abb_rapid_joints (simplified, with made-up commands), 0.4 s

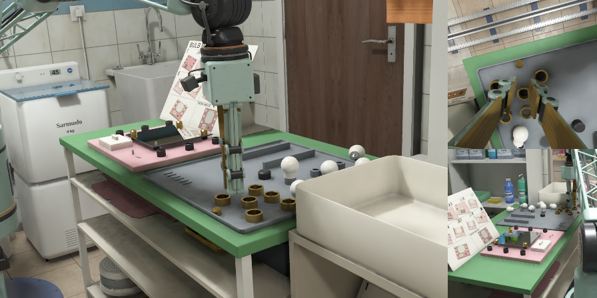R joints 70 63 42 0 74 -48, 391 -1006 69, 0 -1 -100, 37 93 -1, 27. Torso joints 51. Base. Camera -164 -1891 430, 50 82 -27, 84 -53 -7
MoveAbsJ [70.2,63.5,42.0,0.0,74.2,-48.4], v10, fine, tool0;
g_MoveTo 26.9;
Set_torso [50.6];
Set_base [0.0,0.0,0.0];

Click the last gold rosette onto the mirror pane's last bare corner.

MoveAbsJ [71.8,61.7,46.8,0.2,71.3,-71.6], v100, fine, tool0;
Set_base [0.0,-0.1,0.0];
